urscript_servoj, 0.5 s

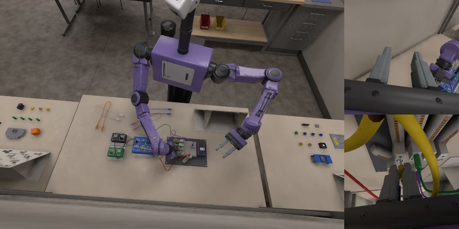R joints 56 -8 121 46 51 95 73, 500 154 897, -31 54 -78, -87 -49 0, 11. L joints 68 107 106 123 -16 -20 116, 514 351 1173, 81 -54 -24, -55 -83 0, 36. Torso joints 821. Base. Camera 808 138 1960, -46 -9 -88, -30 95 6
servoj([0.9796, -0.1398, 2.1161, 0.8071, 0.8871, 1.6588, 1.2709]) # right
rq_move(226) # right
servoj([1.1907, 1.8671, 1.8553, 2.1517, -0.2815, -0.3548, 2.0217]) # left
rq_move(157) # left
set_torso([0.821])
set_base([0.000, 0.000, 0.0000])

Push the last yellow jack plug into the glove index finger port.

servoj([0.9740, -0.1477, 2.1148, 0.7840, 0.8892, 1.6459, 1.2593]) # right
rq_move(254) # right
servoj([1.1909, 1.8663, 1.8546, 2.1500, -0.2807, -0.3559, 2.0212]) # left
set_base([0.000, 0.000, 0.0003])
